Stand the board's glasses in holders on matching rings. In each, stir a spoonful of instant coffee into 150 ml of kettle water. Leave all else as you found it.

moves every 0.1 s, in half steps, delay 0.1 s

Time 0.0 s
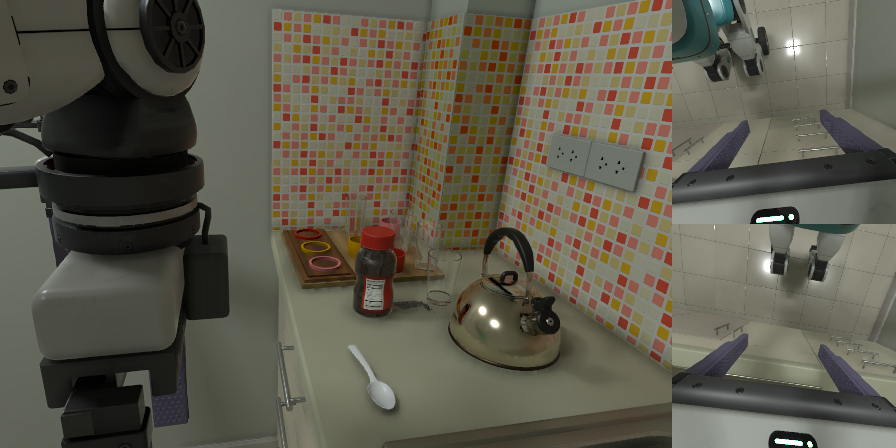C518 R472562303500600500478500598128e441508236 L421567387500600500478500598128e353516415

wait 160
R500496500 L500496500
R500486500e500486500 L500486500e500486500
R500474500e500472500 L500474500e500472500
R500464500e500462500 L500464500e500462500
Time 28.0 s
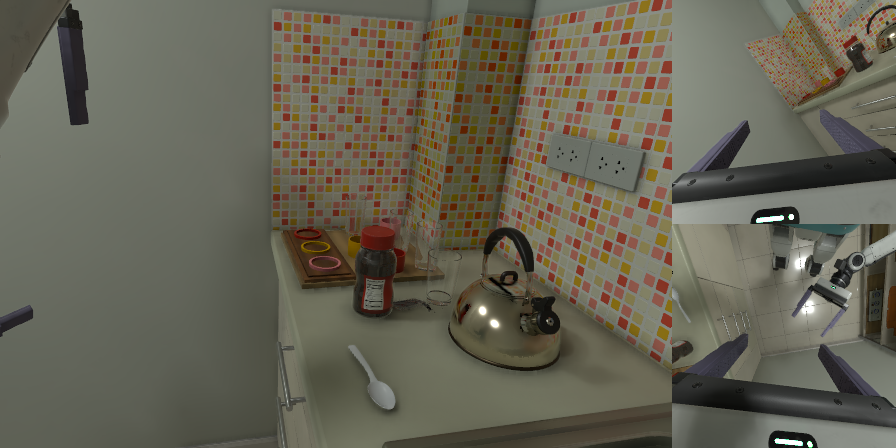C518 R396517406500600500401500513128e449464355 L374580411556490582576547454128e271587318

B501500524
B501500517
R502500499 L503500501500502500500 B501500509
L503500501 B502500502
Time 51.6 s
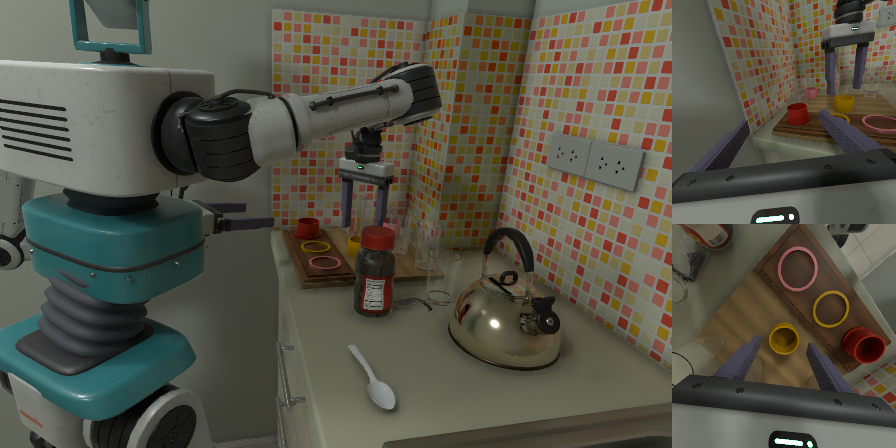C518 R521588510500600500422500563084e530504437 L456583520578513561562501421128e330591474

hold
hold
hold
hold
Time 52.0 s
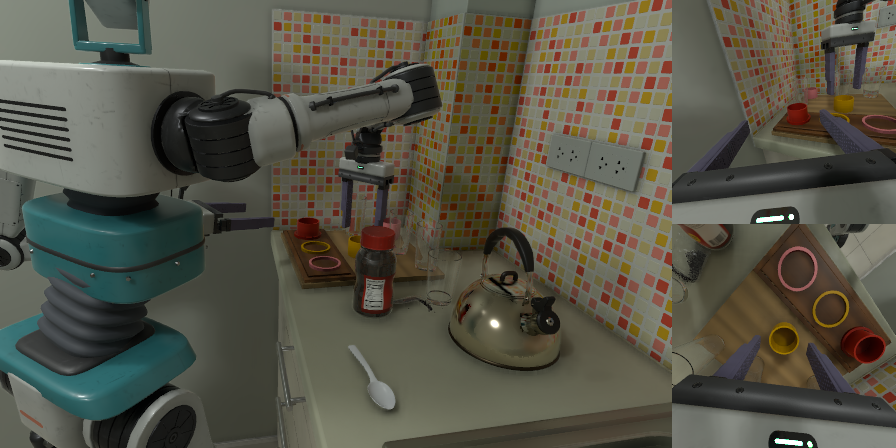C518 R521588510500600500422500563084e530504437 L456583520578513561562500421128e330591474

hold
R500506500
R500514500
R500526500
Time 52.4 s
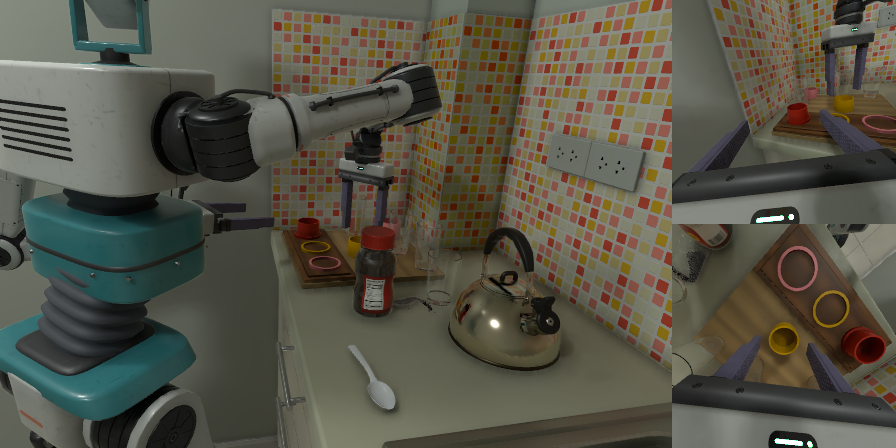C518 R521589510500600500422500563084e530504437 L456583520578512561562500421128e330591474

R500534500
R500536500
R501534502
R500526500
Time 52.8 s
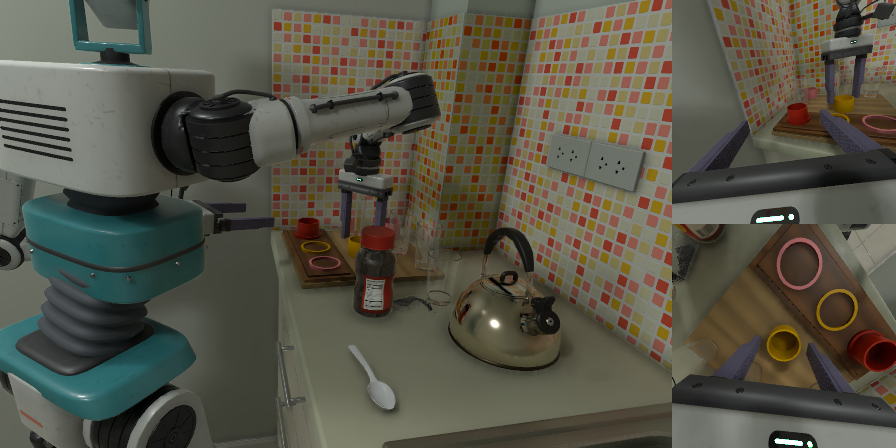C518 R521596510500600500423500563084e530507438 L456583520578513561562500421128e330591474

R500516500
R500508500
hold
hold
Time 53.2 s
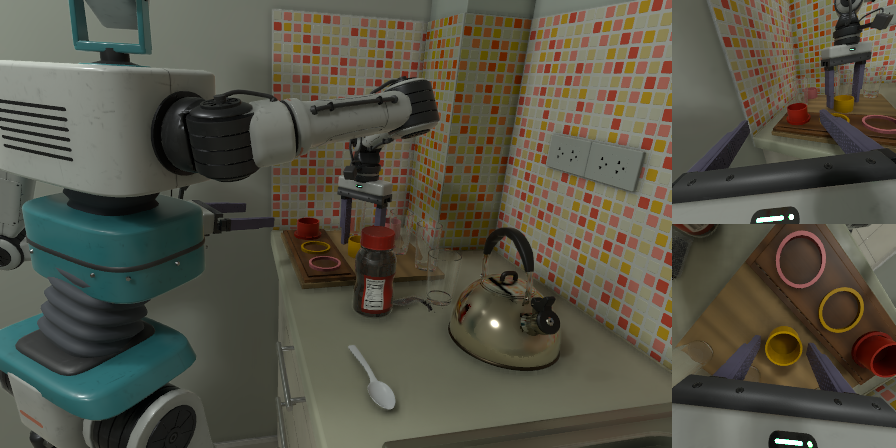C518 R521599510500600500422500563084e530509439 L456583520578513561562501421128e330591474

R500500500500500500470
hold
hold
hold
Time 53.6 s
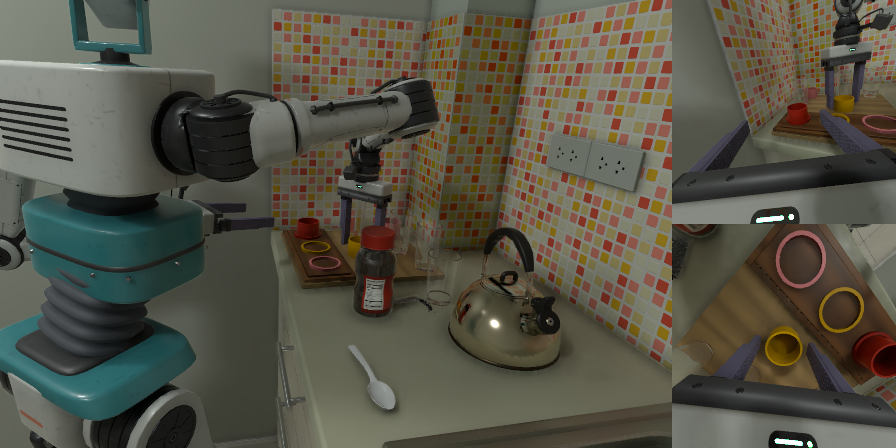C518 R521599510500600500423500563084e530509439 L456583520578513561562501421128e330591474

hold
hold
hold
R500500500500500500493
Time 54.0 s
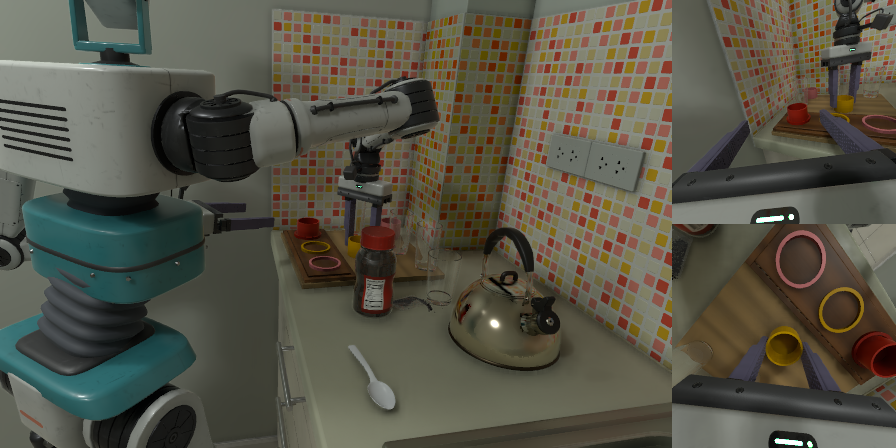C518 R521599510500600500423500563059e530509439 L456583520578513561562500421128e330591474

R500500500500500500504
hold
hold
hold
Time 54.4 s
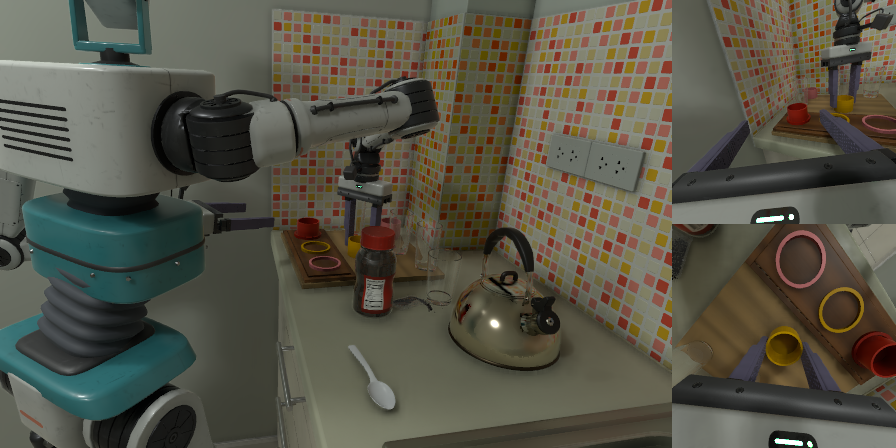C518 R521599510500600500423500563059e530509439 L456583520578513561562500421128e330591474

hold
hold
hold
hold
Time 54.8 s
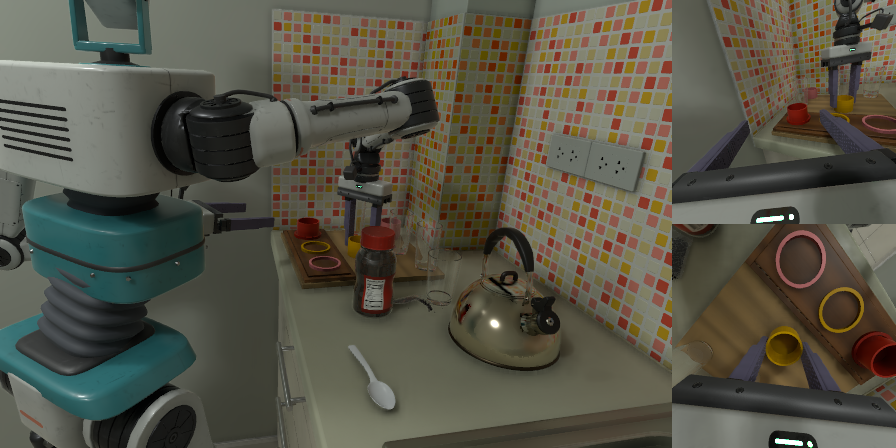C518 R521599510500600500423500563059e530509439 L456583520578513561562500421128e330591474

R497488499
R491476499
R474462499e496474500
R455456500e491466503
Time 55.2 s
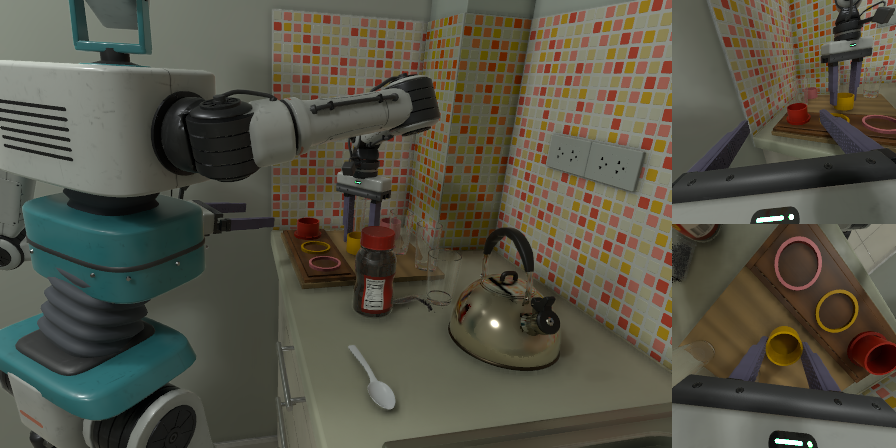C518 R520596510500600500423500563059e530508438 L456583520578513561562501421128e330591474

R432462500
R416474499
R416492499
R425508498
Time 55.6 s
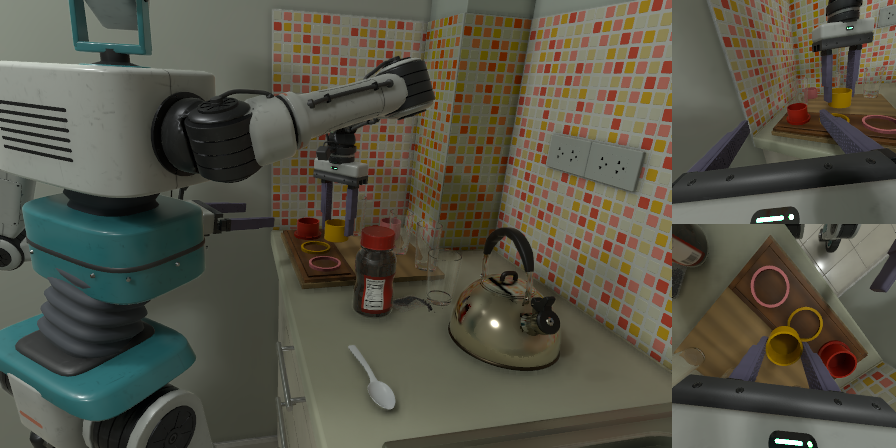C518 R504589509500600500423500563059e527501440 L456583520578512561562500421128e330591474

R444514499
R468512501
R485506501
hold
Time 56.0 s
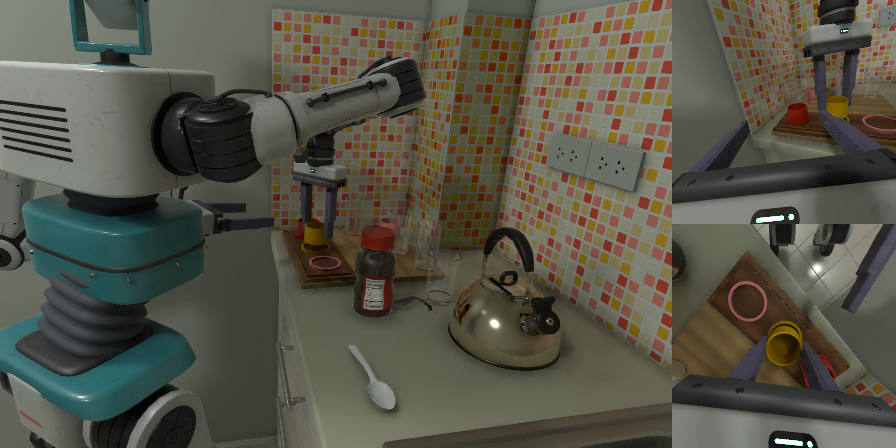C518 R493591509500600500423500563059e525501445 L456583520578513561562500421128e331591474

hold
hold
hold
hold
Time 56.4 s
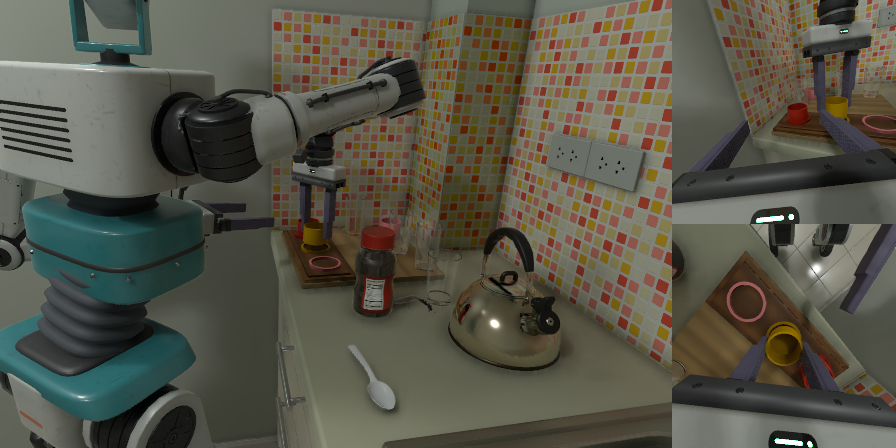C518 R493591509500600500422500563059e525501445 L456583520578513561562500421128e331591474

hold
hold
hold
R500504500
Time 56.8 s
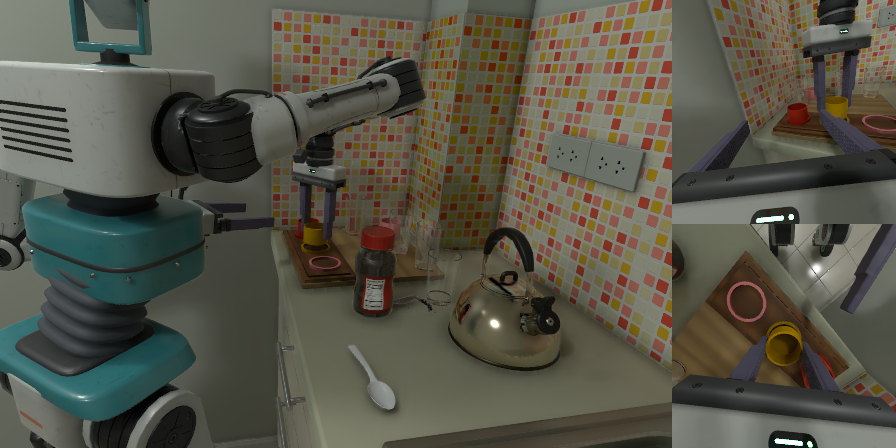C518 R493591509500600500423500563059e525502445 L456583520578513561562500421128e330591474

R500508500
R500512500
R501514502
R501516502
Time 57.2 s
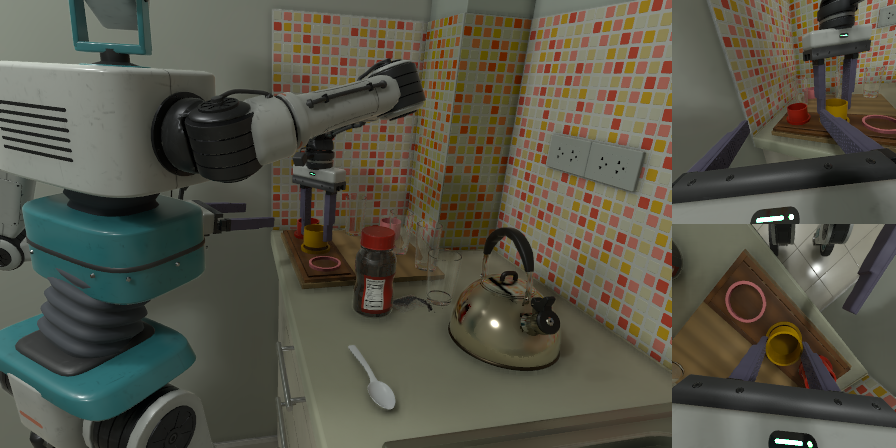C518 R493593509500600500423500563059e525502445 L456583520578513561562501421128e330591474

R500516500
R500510500
R500506500500500500519
hold
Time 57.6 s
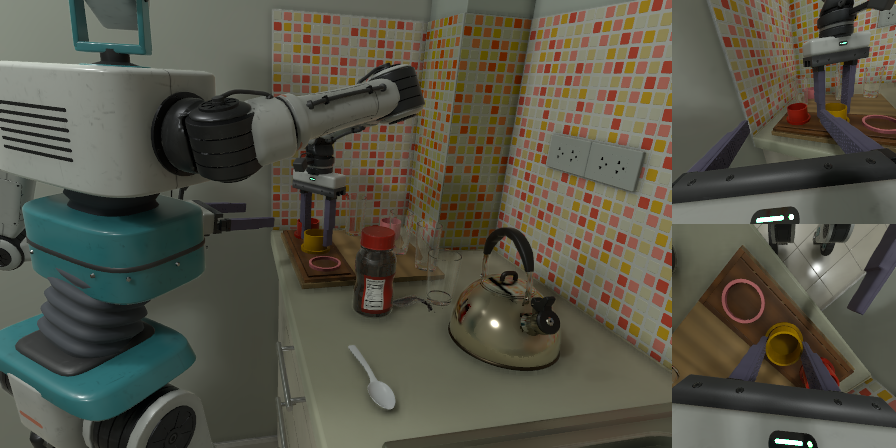C518 R493596510500600500423500563059e525504446 L456583520578513561562501421128e330591474

hold
hold
hold
hold
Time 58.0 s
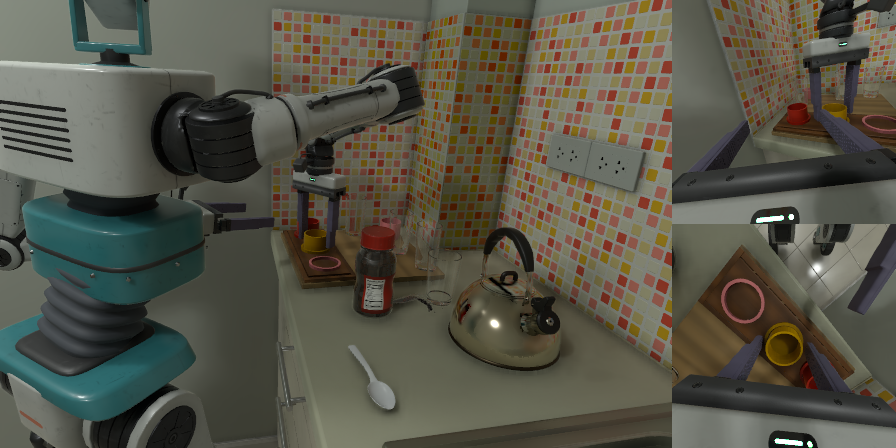C518 R493596510500600500423500563078e525504446 L456583520578513561562501421128e330591474

hold
hold
hold
hold
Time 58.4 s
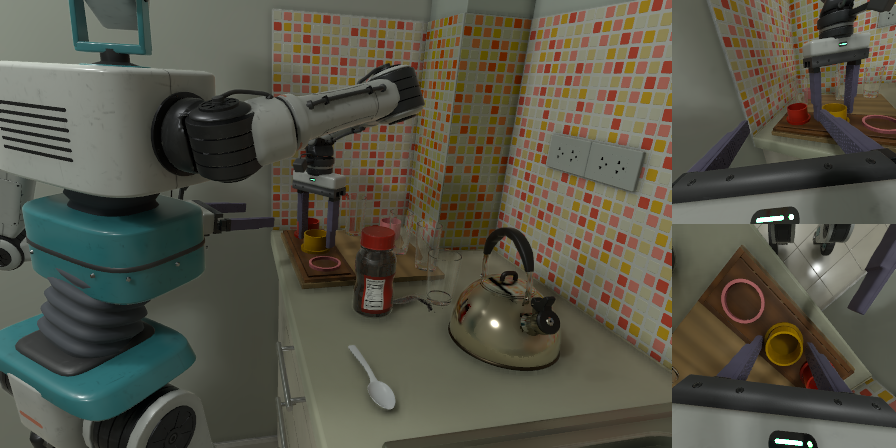C518 R493596510500600500423500563078e525504446 L456583520578513561562500421128e330591474

hold
hold
hold
R501490502
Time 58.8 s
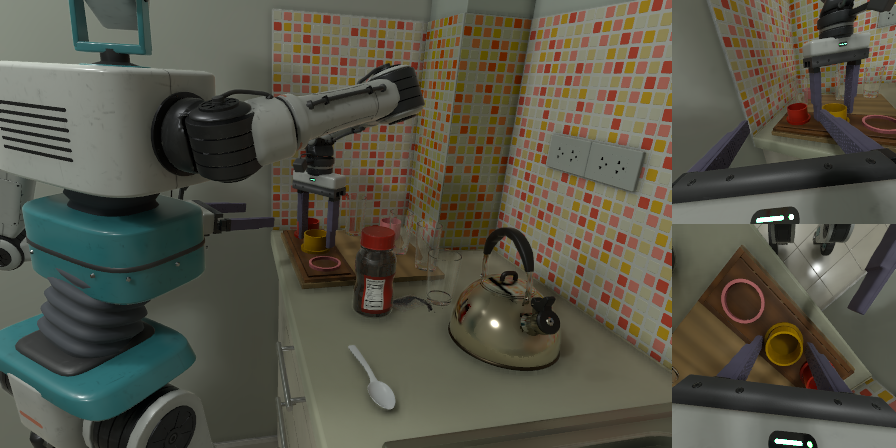C518 R493596510500600500423500563078e525504446 L456583520578513561562500421128e330591474

R503476503501500497506
R510462515503502497500
R520454531504506494500e488474507
R533450548505510492500e481472513
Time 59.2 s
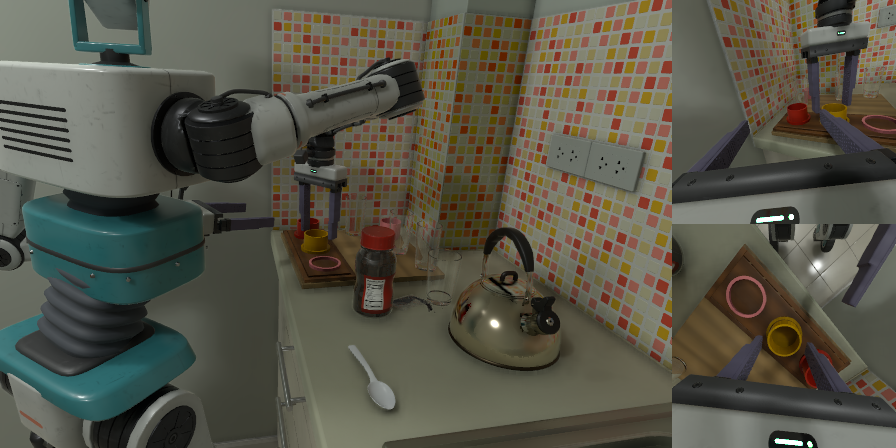C518 R495590512501600501423500564080e524502445 L456583520578512561562501421128e330591474

R545450562508512488500
R551454575512514487500
R555458580512514487500
R556464582514514486500
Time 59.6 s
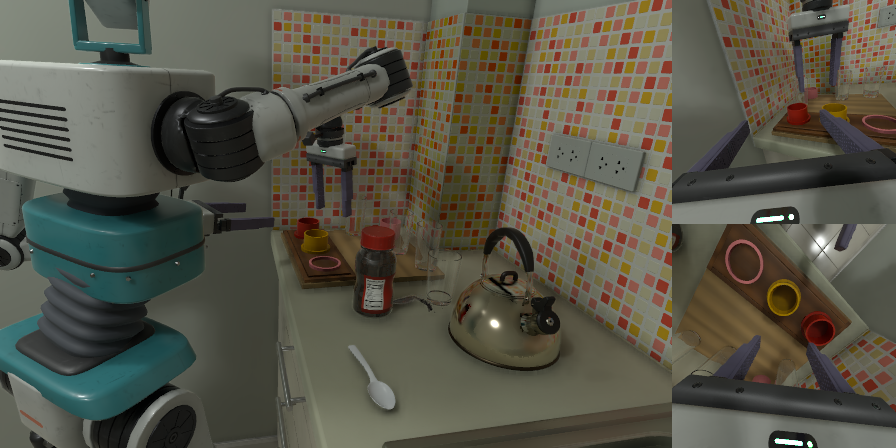C518 R505579527510599508430502572084e520498450 L456583520578513562562501421128e330591474

R556470582514516486500
R553478574514514486500
R545488564512512487500
R533494548509508490500
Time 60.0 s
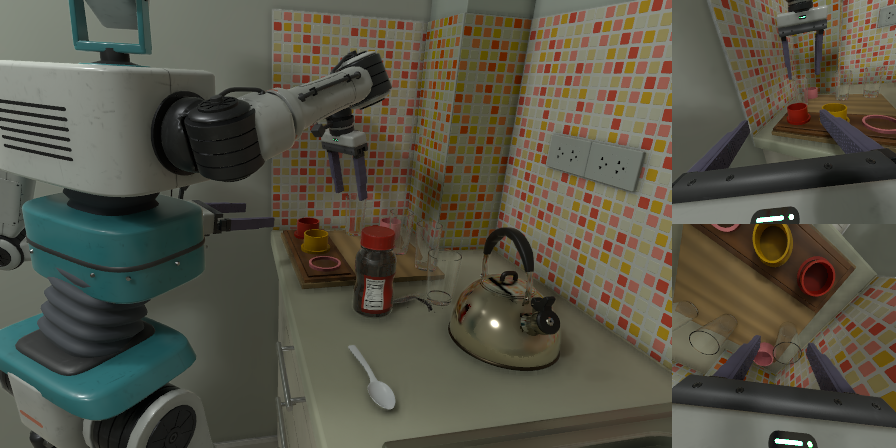C518 R517573544521597515439501579084e512499458 L456583520578513562562501422128e330591474

R519498529507504495500
R509500514
hold
hold
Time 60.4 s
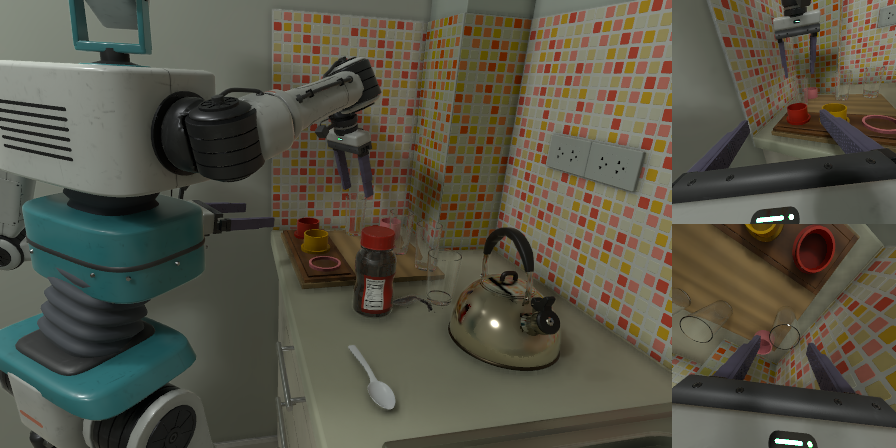C518 R521573549524595518441500581084e508502462 L456583520578513561562500421128e330591474

hold
hold
hold
hold
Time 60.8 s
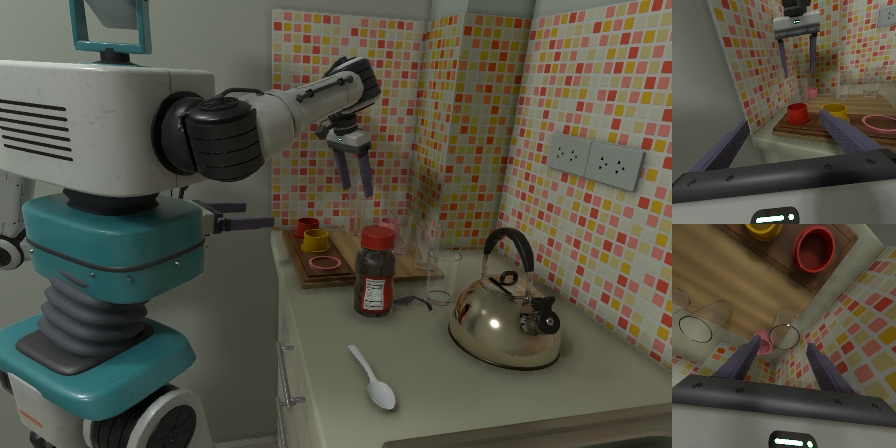C518 R521573549525595518441500581084e508501462 L456583520578513561562500421128e330591474

hold
hold
R500506500
R500514500
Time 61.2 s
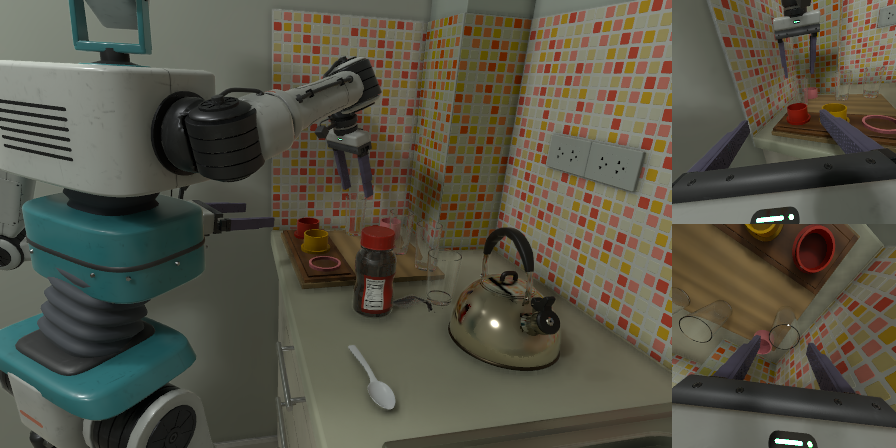C518 R521573549525595518441500581084e508501462 L456583520578513561562501421128e330591474

R502526499
R502534499
R500538500
R501534502
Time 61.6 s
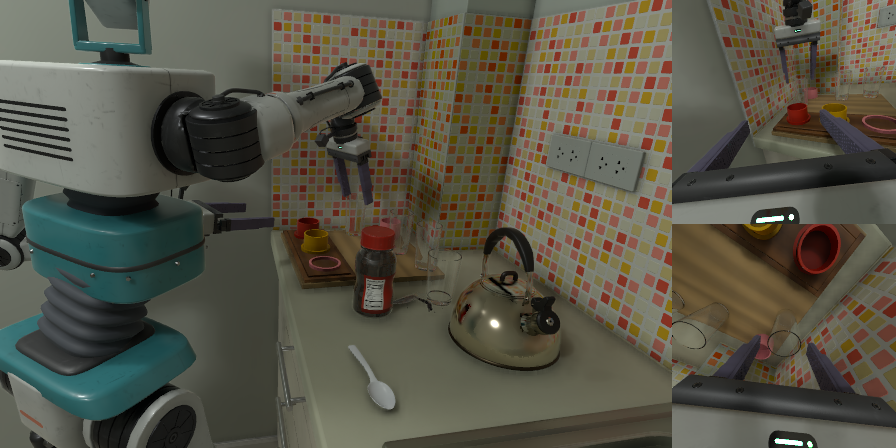C518 R521579549525595518441500581084e508504462 L456583520578513561562501421128e330591474

R500526500
R500516500
hold
R500502500
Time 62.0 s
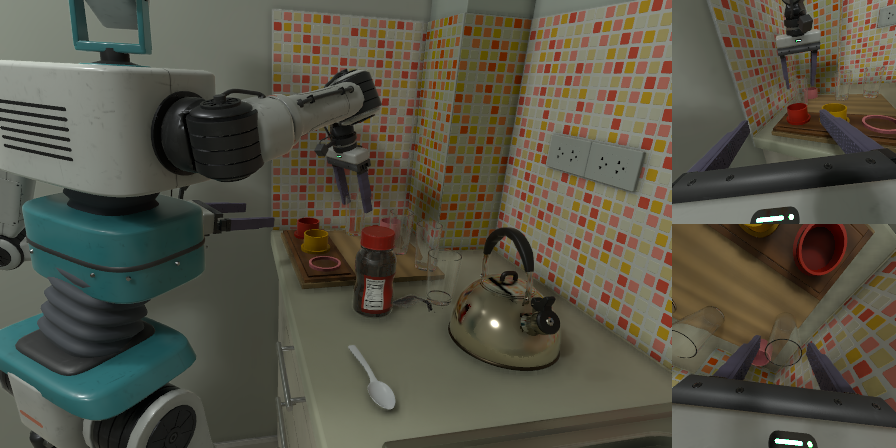C518 R521584549525595518441500581084e509507463 L456583520578513561562501421128e330591474

R500500500500500500470
hold
hold
hold
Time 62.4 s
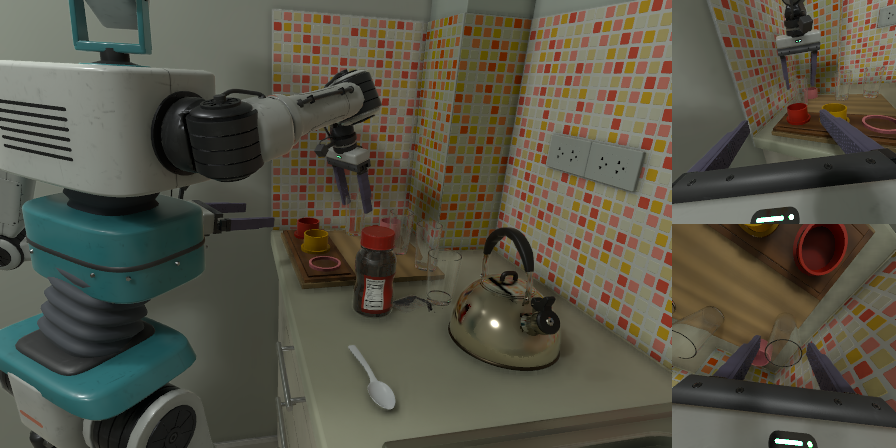C518 R521584549525595518441500581084e509507463 L456583520578513561562501421128e330591474

hold
hold
hold
hold
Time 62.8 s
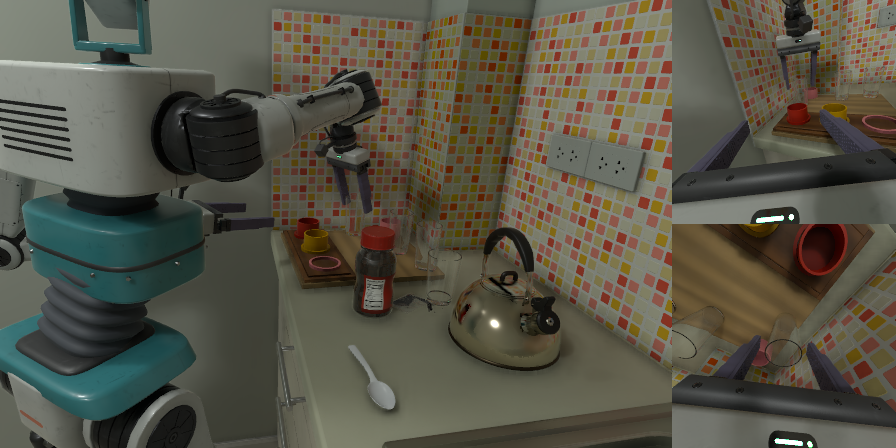C518 R521584549525595518441500581084e509507463 L456583520578513561562500421128e330591474

hold
hold
hold
R500500500500500500495
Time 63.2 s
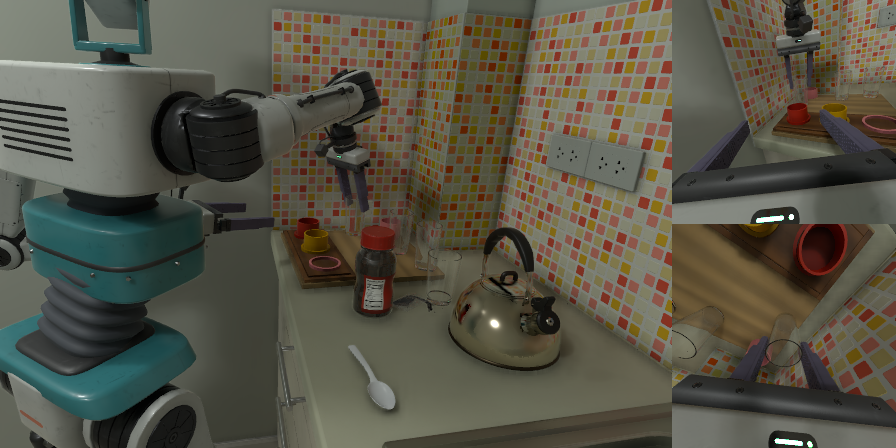C518 R521584549525595518441500581058e509507463 L456583520578513561562500421128e330591474

hold
hold
hold
R497490499
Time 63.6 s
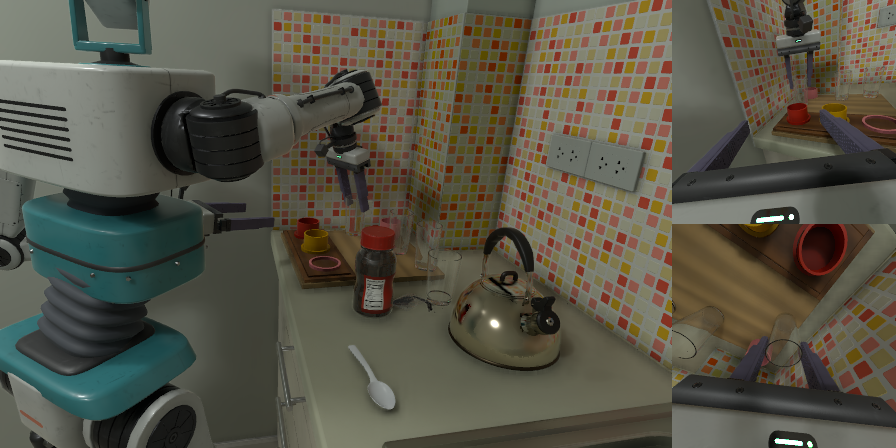C518 R521584549525595518441500581058e509507463 L456583520578513561562500421128e330591474

R493478498
R482462492e498466494
R467450485e498454490
R448444475e502450482
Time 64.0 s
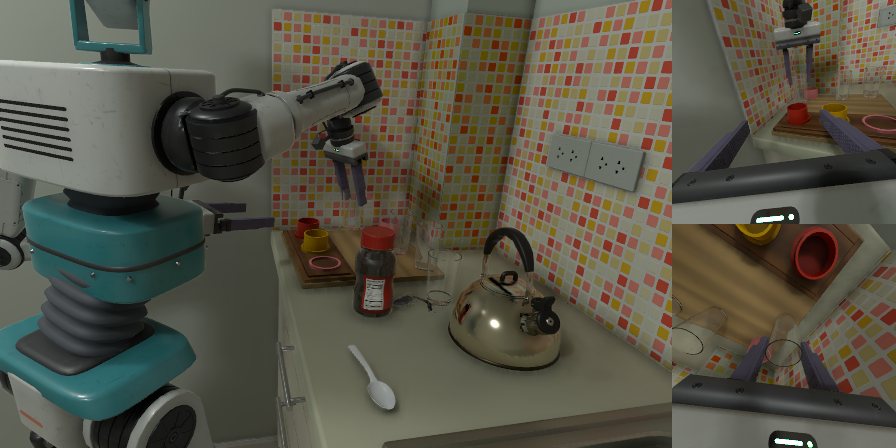C518 R518578548525595518441500581058e509503462 L456583520578513561562500421128e330591474

R431446468e500452483
R420458464
R416472463
R423486465
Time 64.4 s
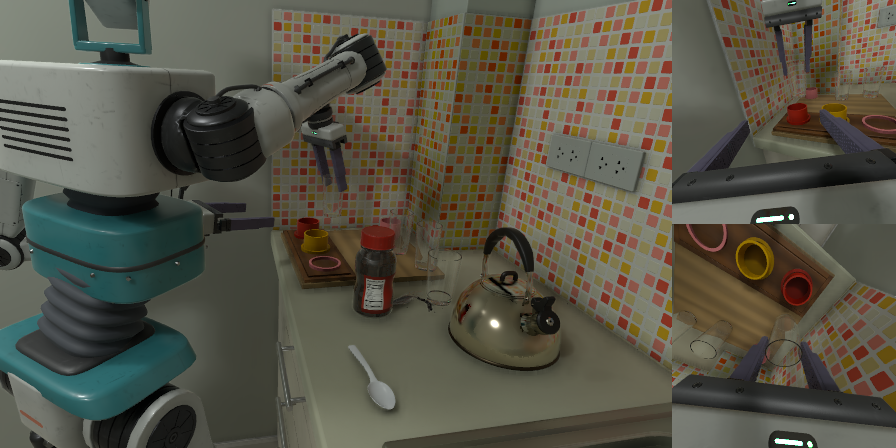C518 R502568541525595519441500581058e509492458 L456583520578512561562500421128e330591474

R433496469
R451502478
R469504486
R487502494
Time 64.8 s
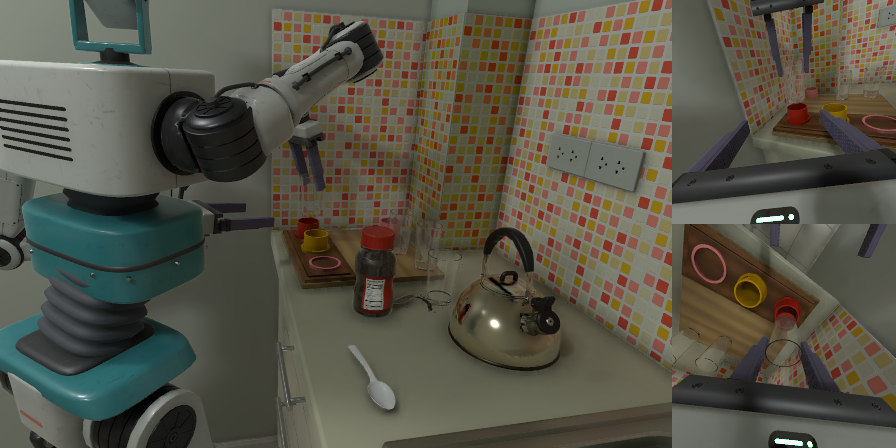C518 R489567535525595518441500581058e507488457 L456583520578512561562501421128e330591474

hold
R500500500
hold
hold
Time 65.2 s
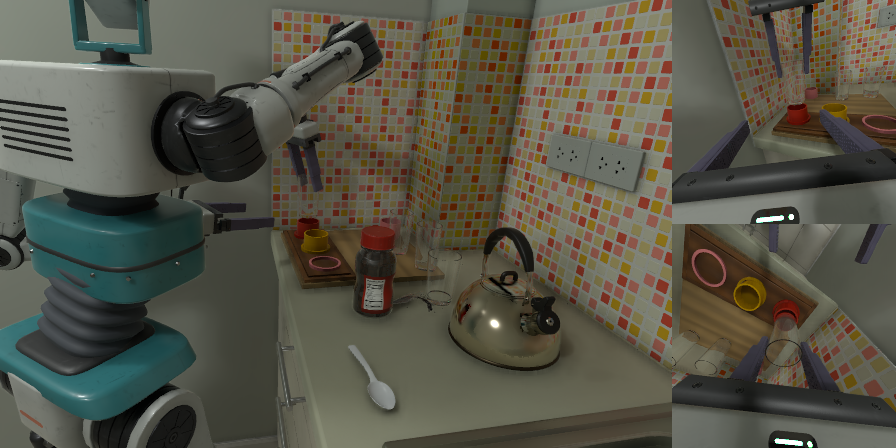C518 R488567534525595518441500581058e507488457 L456583520578513561562501421128e330591474

hold
hold
hold
hold
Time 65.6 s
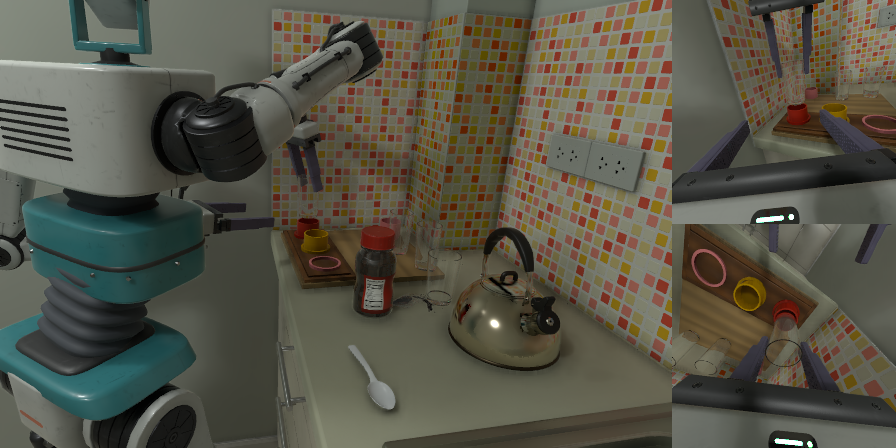C518 R488567534525595518441500581058e507488457 L456583520578513561562500421128e330591474

R500502500
R500506500
R500516500
R500524500
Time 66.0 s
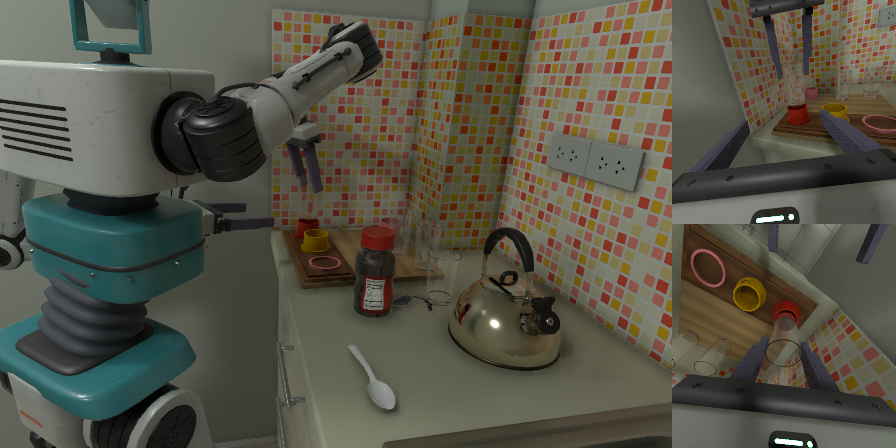C518 R488569534525595518441500581058e507488457 L456583520578513561562500421128e330591474

R501532502
R501536502
R500532500
R500528500
